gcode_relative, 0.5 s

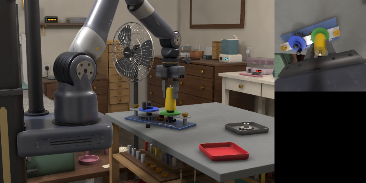R 471 179 123, 0 0 -100, 50 -87 1, 38. Base. Camera -139 -1289 389, 30 94 -16, 95 -30 -1

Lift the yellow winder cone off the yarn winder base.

G91 G1 X-0.4 Y0.1 Z69.0 A0.0 B0.0 C0.0 S32.8
